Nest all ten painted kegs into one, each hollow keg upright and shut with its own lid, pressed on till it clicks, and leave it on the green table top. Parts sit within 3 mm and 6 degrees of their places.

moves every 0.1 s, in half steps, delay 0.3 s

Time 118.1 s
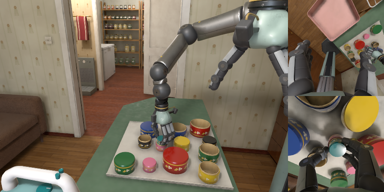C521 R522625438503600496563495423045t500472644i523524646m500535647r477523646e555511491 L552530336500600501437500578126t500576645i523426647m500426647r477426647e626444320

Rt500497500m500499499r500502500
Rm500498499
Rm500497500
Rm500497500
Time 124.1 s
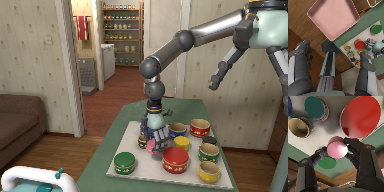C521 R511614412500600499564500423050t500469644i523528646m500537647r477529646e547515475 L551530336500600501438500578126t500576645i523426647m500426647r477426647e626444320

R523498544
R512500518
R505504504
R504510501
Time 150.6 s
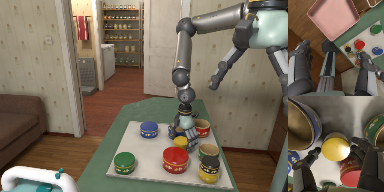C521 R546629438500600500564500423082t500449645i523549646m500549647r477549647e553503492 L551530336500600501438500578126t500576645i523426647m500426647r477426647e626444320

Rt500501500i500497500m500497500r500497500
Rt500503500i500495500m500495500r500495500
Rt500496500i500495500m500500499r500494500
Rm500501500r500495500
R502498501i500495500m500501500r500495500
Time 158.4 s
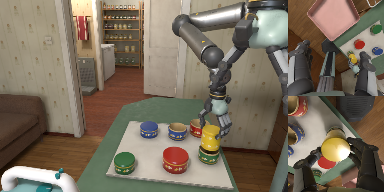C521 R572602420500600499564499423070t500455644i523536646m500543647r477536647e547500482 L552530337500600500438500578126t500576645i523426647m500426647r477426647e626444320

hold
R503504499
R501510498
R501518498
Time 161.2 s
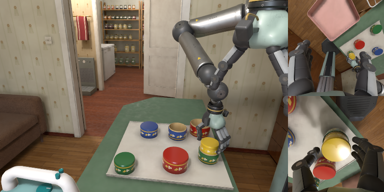C521 R572618419500600498563498423089t500446645i523550647m500552647r477551647e547507480 L552530336500600501438500578126t500576645i523426647m500426647r477426647e626444320

R472452495m500504500
R439468491
R405488484502500501500e491478494
R387496481i500501500
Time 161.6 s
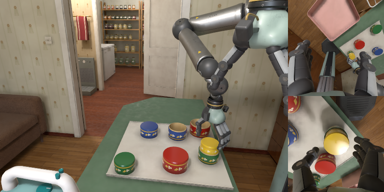C521 R571612419500600498564498423096t500443645i523555647m500557647r477556647e547504482 L552530336500600501437500578126t500576645i523426647m500426647r477426647e626444320

R381498480
R379498480
R381498480502500501500
R380496482
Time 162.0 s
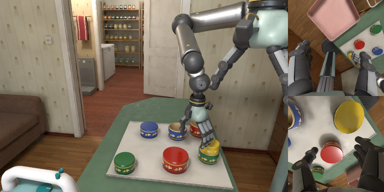C521 R549608415500600498564499423100t500441645i523558647m500558647r477558647e546500481 L551530336500600500437500578126t500576645i523426647m500426647r477426647e626444320

R379496480e477496445
R379498480
R377496479
R381498480
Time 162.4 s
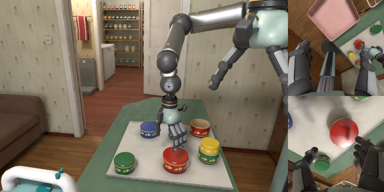C521 R522608411500600499564499423100t500440645i523558647m500558647r477558647e543500474 L552530336500600500438500578126t500576645i523426647m500426647r477426647e626444320

R386500482
R402510487502500501500
R426522490
R464534494501500503500
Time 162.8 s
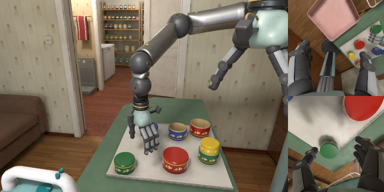C521 R498608407501600499564499423100t500440645i523558647m500558647r477558647e538500460 L551530336500600500437500578126t500576645i523426647m500426647r477426647e626444320

R489538500
R501526503
R505512504
R504502501
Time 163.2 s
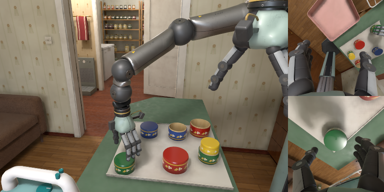C521 R481614404501600500564499423100t500440645i523558647m500558647r477558647e537506440 L551531336500600501438500578126t500576645i523426647m500426647r477426647e626444320

hold
hold
hold
hold
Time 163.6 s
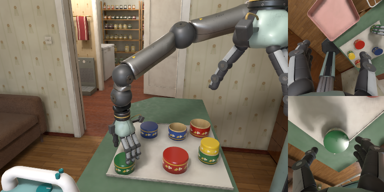C521 R481617404500600500564500423100t500440645i523558647m500558647r477558647e538508438 L552530337500600500438500578126t500576645i523426647m500426647r477426647e626444320

hold
R506496502
R507496503
hold
hold
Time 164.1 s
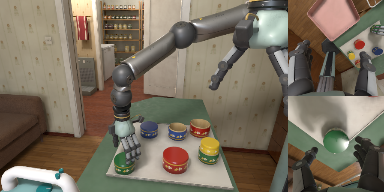C521 R481617404500600500564500423100t500440645i523558647m500558647r477558647e538508438 L551530336500600501437500578126t500576645i523426647m500426647r477426647e626444320

R504498500
R504504500
R506516500
R508532501
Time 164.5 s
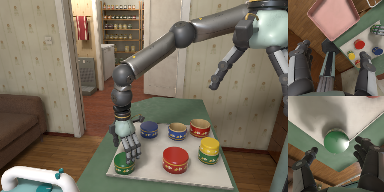C521 R481617405500600500564500423100t500440645i523558647m500558647r477558647e538508439 L551530336500600501438500578126t500576645i523426647m500426647r477426647e626444320

R506544502t500502500i500499500
R504536500t500505500i500496500m500497500r500496500
R504520500
Ri500496500
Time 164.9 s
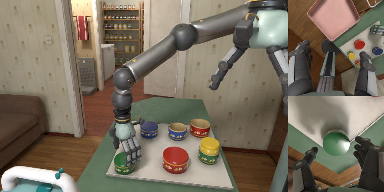C521 R482621405500600500564500423100t500440645i523558647m500558647r477558647e539511436 L552530336500600501437500578126t500576645i523426647m500426647r477426647e626444320

R506498502m500497500r500498500
Rt500503500m500499500
Rt500498500m500501500r500500499
R506496500t500501500i500496500m500498500r500497500
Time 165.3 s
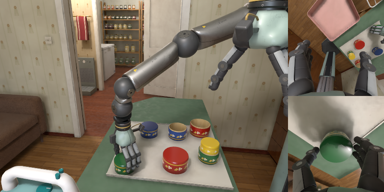C521 R481628405500600500564500423093t500444645i523554647m500556647r477554647e541516431 L551530336500600501437500578126t500576645i523426647m500426647r477426647e626444320

Rt500505500i500493500m500494500r500494500
Rt500509500i500490500m500490500r500490500
Rt500511500i500490500m500490500r500489500
Rt500502500i500495500m500501500r500495500
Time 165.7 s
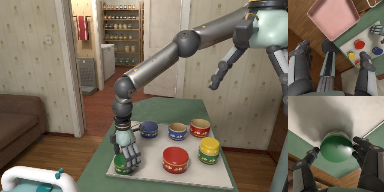C521 R481628405500600500564500423091t500445645i523552647m500554647r477553647e541516431 L551530336500600500437500578126t500576645i523426647m500426647r477426647e626444320

Rt500497500i500500499r500500499
Rt500508500i500496500m500496500r500496500
Rt500519499i500491500m500490500r500491500
Rt500527497i500487499m500486499r500487499
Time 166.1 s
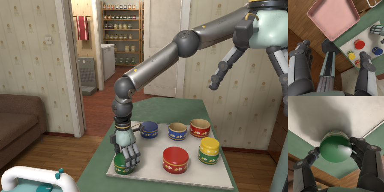C521 R481628405500600500564500423083t500449645i523544647m500550647r477544647e541516431 L551530336500600501437500578126t500576645i523426647m500426647r477426647e626444320

Rr500487499
Rt500527496i500484498m500483498r500484498
Rm500483499
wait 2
R508482501
R514468501
R532450506
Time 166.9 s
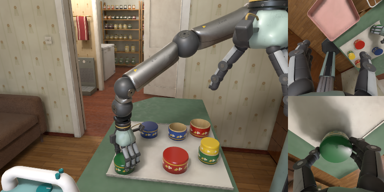C521 R481628405500600500564500423080t500451645i523542646m500548647r477543646e541516431 L551530336500600501438500578126t500576645i523426647m500426647r477426647e626444320

R552436510
R563426510
R582426511
R596422513
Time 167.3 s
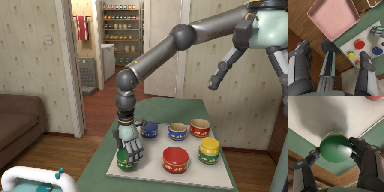C521 R486620406500600500564500423080t500451645i523542646m500548647r477543646e538511441 L551530336500600501437500578126t500576645i523426647m500426647r477426647e626444320

R608434515
R623454517e519476570
R633476519e520486558
R636490520e519492549
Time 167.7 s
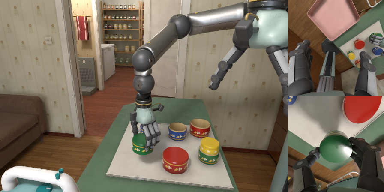C521 R500606408499600500564500423080t500451645i523542646m500548647r477543646e539501463 L552530337500600501437500578126t500576645i523426647m500426647r477426647e626444320

R634498521
R630498520
R632500520
R634500519
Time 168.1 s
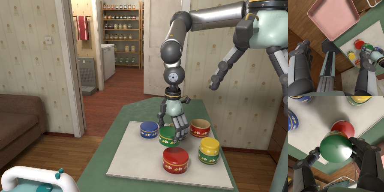C521 R531600413499600500564500423080t500451645i523542646m500548647r477543646e544497477 L552531336500600501437500578126t500576645i523426647m500426647r477426647e626444320

R624498518
R612498517
R581498513
R545500505
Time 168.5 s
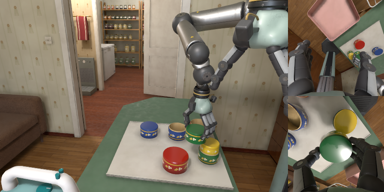C521 R559600417500600500564500423080t500451645i523542646m500548647r477543646e547499484 L552530336500600501437500578126t500576645i523426647m500426647r477426647e626444320

R519502501
R506508500
R502510501
R502508501
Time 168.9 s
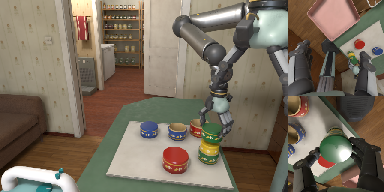C521 R573600419500600500564500423080t500451645i523542646m500548647r477543646e547501483 L552530336500600501437500578126t500576645i523426647m500426647r477426647e626444320

R503504499
R503502499
hold
hold
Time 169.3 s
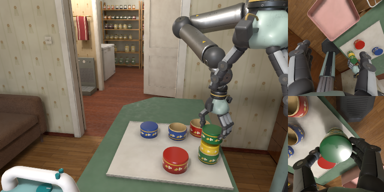C521 R573602420500600500564499423080t500451645i523542646m500548647r477543646e547502483 L551530337500600501438500578126t500576645i523426647m500426647r477426647e626444320

hold
hold
hold
R501498498
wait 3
R499504497
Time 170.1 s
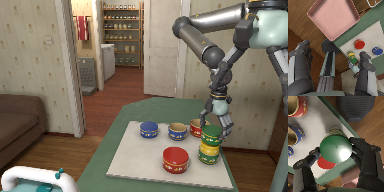C521 R573603419500600500564499423080t500451645i523542646m500548647r477543646e547503483 L552530336500600501437500578126t500576645i523426647m500426647r477426647e626444320

R497512497501500503500
R497518497
R501524498e497506492
R502530501e499506493
R502534501
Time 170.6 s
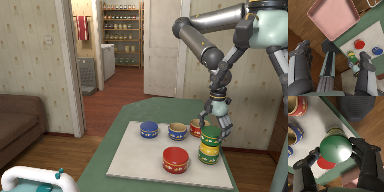C521 R572604419500600500564500423080t500451645i523542646m500548647r477543646e547503482 L552530337500600501437500578126t500576645i523426647m500426647r477426647e626444320

R502534501
R503528499
R502520501
R502514501
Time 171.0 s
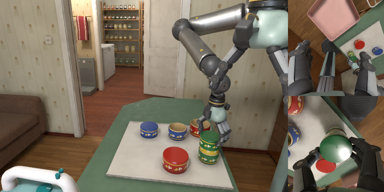C521 R572609419499600500564501423080t500451645i523542646m500548647r477543646e547505480 L552530336500600501437500578126t500576645i523426647m500426647r477426647e626444320

R504512501
R504514501500500500500
R502514501
R502518501
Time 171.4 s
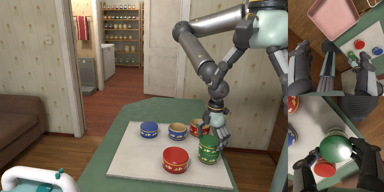C521 R572615419500600500564500423080t500451645i523542646m500548647r477543646e547507480 L552530336500600501438500578126t500576645i523426647m500426647r477426647e626444320

R502516501
hold
hold
R501508503
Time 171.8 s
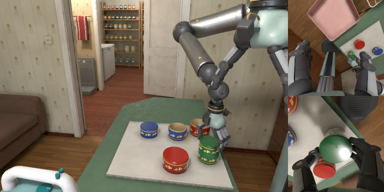C521 R572617419500600500564500423080t500450644i523541646m500548646r477542646e547508480 L552530336500600501437500578126t500576645i523426647m500426647r477426647e625444320

R501496503t500526498i500487499m500486500r500486499
R500472504
R496442509
R484418535
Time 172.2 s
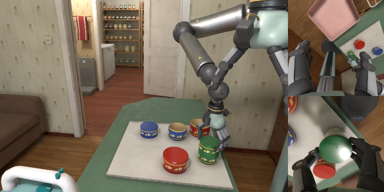C521 R572617419500600500564500423080t500450644i523541646m500547646r477542646e547508480 L552531336500600501437500578126t500576645i523426647m500426647r477426647e625444321

R468416565
R453432591t500527497i500486499m500485499r500485499
R442454608
R438478613
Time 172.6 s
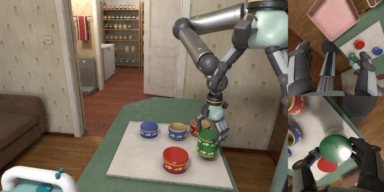C521 R570609420500600500564500423080t500450644i523541646m500548647r477542646e549502486 L551531336501600501438500578126t500576645i523426647m500426647r477426647e626444320

R434490611e580462569
R440496601e566474550
R450496588e549482533
R469496556e529488518
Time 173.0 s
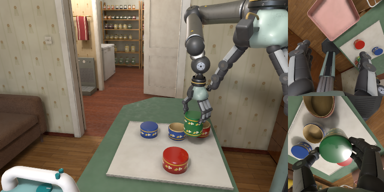C521 R557596444500600500564500423080t500450644i523541646m500548647r477542646e567488508 L552530337500600500437500578126t500576645i523426647m500426647r477426647e626444320

R489498528
R499502508
R502508501
R503508499
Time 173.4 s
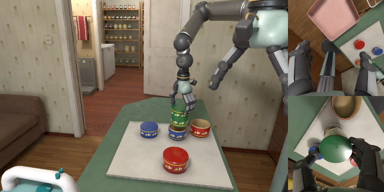C521 R546596463500600500564500423080t500450644i523541647m500548647r477542646e578484516 L552530336500600501437500578126t500576645i523426647m500426647r477426647e626444320

R503506499
hold
hold
hold
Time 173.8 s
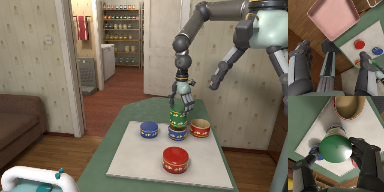C521 R545598464500600500564500423080t500450644i523541647m500548647r477542646e578484516 L552530336500600501437500578126t500576645i523426647m500426647r477426647e626444320

hold
R504504500
R504512501497500501500
R502518501
R502524501
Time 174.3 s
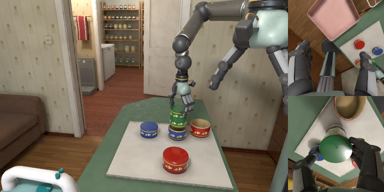C521 R545599464500600500564500423080t500450644i523541647m500548647r477542646e578484516 L552530337500600500438500578126t500576645i523426647m500426647r477426647e626444320

R504534500
R504540500
R503540499
R502536501
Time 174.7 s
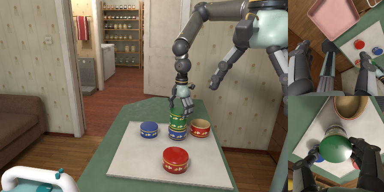C521 R545603464500600499564499423080t500450644i523541647m500548647r477542646e576484515 L552530336500600501437500578126t500576645i523426647m500426647r477426647e626444320

R502528501
R504514501
R504504500
hold
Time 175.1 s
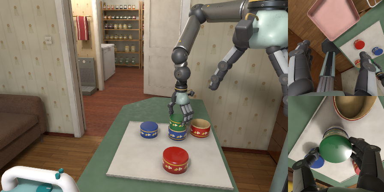C521 R545613464500600499564499423080t500450644i523541647m500548647r477542646e572487512 L551530336500600501437500578126t500576645i523426647m500426647r477426647e626444320

hold
hold
R502500501t500514500i500493500m500492500r500492500
Rt500499500i500499500m500500501r500500501
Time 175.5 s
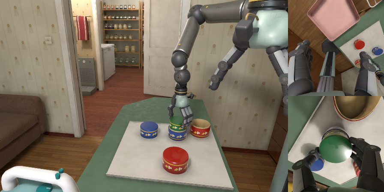C521 R546615464500600499564499423080t500450644i523541647m500548647r477542646e570488511 L552530337500600501437500578126t500576645i523426647m500426647r477426647e626444320

Ri500501500m500501500r500501500
hold
Rt500500499i500501500m500501500r500501500
Rt500499500i500501500m500501500r500501500
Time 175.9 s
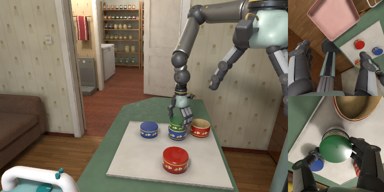C521 R545615464500600499564499423083t500448644i523542647m500549647r477544647e570488511 L551530336500600501437500578126t500576645i523426647m500426647r477426647e626444320

Rt500496500i500505500m500505500r500505500
Rt500493501i500514500m500508500r500510500
Ri500512500r500510500
Rt500498501i500507500m500503500
Rm500499499
Rt500502500m500498500r500500499
R503486499t500498500i500503500m500502500r500503500
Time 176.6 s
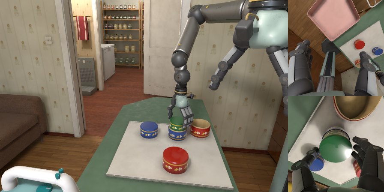C521 R545615464500600499564499423096t500442645i523554647m500556647r477553647e570488511 L552530336500600501437500578126t500576645i523426647m500426647r477426647e626444320

R502472501t500494500i500507500m500506500r500507500
R493452501t500492500i500508500m500507500r500508500
R478440502
R448454507
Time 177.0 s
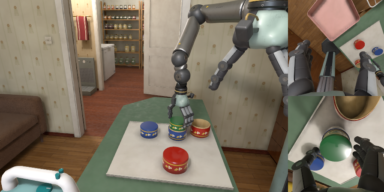C521 R545614464499600499564499423097t500442645i523557647m500557647r477556647e571488511 L551530336500600501437500578126t500576645i523426647m500426647r477426647e626444320

R410476514
R388496516503500499500
R384506516
R398520513
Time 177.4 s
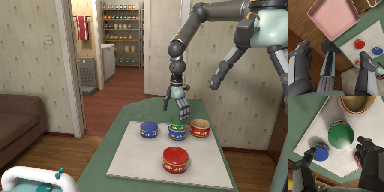C521 R536604465499600499564500423109t500436645i523563647m500563647r477563647e574485514 L552530336500600501437500578126t500576645i523426647m500426647r477426647e626444320

R420534511
R454542507
R481544503
R499532502
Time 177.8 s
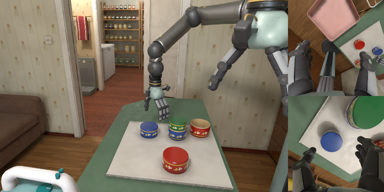C521 R512607469500600500564499423110t500435645i523563647m500563647r477563647e564490506 L551531336500600501438500578126t500576645i523426647m500426647r477426647e626444320

R504516501
R502504501
hold
hold
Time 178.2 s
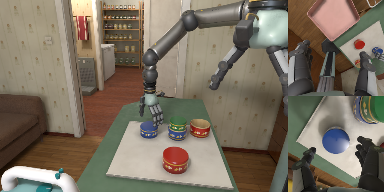C521 R508615469500600500564500423110t500435645i523563647m500563647r477563647e558495500 L552530336500600501438500578126t500576645i523426647m500426647r477426647e626444320

R503506497
R503518497
R503536499
R502548501t500503500i500499500m500499500r500498500e481520473
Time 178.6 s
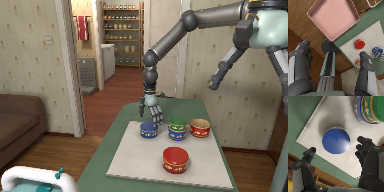C521 R508616469500600500564500423110t500435645i523563647m500563647r477563647e558495499 L552530336500600501437500578126t500576645i523426647m500426647r477426647e626444320

R503542499t500506500i500496500m500496500r500495500e481518473
R501522498
R502508501i500496500m500496500
Rt500500501i500501500m500499500
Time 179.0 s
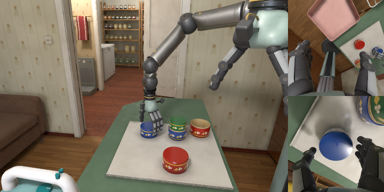C521 R508624469500600500564500423109t500435645i523563647m500563647r477562647e555498496 L552530336500600501437500578126t500576645i523426647m500426647r477426647e626444320

R504498500t500506502i500497501m500497501r500496501
Rt500500499i500498500m500498500r500498500
Rt500503499i500494499m500494500r500495500
Rt500505499i500492499m500492499r500493499
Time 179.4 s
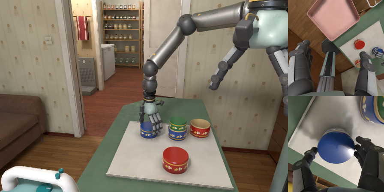C521 R508627469500600500564500423101t500440645i523560647m500559647r477558647e554499494 L552530336500600501438500578126t500576645i523426647m500426647r477426647e626444320

Rt500509500i500490500m500490500r500490500
Rt500503500i500495500m500501500r500495500
Rt500497500i500495500r500495500
Rt500503500i500498500m500497500r500497500
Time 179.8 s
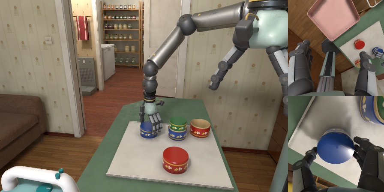C521 R508627469500600500564500423092t500443645i523552647m500553647r477551646e554499494 L551530336500600501437500578126t500576645i523426647m500426647r477426647e626444320

Rt500515501i500494500m500491500r500492500
Rt500527499i500490500m500486500r500489500
Rt500529499i500488500m500485500r500487500
Rt500529498i500485499m500482500r500484499
hold
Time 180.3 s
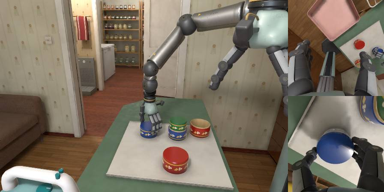C521 R508627469500600500564500423093t500443645i523549647m500553647r477548646e554499494 L552530336500600501437500578126t500576645i523426647m500426647r477426647e626444320

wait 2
R502484501
R504464500
R507436499
R514410497t500527499i500486500m500483500
R543398494
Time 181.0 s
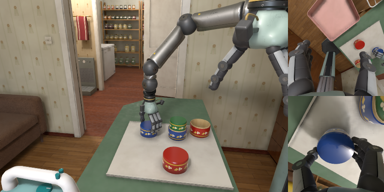C521 R508626469500600500564500423089t500445645i523548647m500552646r477547646e555499495 L551530336500600501437500578126t500576645i523426647m500426647r477426647e626444320

R575398489
R607414487
R623438483
R621466482t500526499m500484500r500486500
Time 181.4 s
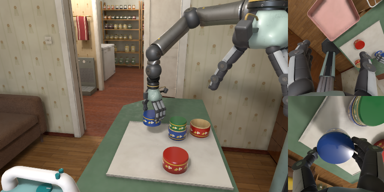C521 R514606468499600500564500423089t500445645i523548647m500552647r477547646e562491504 L551530336500600501438500578126t500576645i523426647m500426647r477426647e626444320

R605488484e536492523
R569498489
R533502494
R513514499
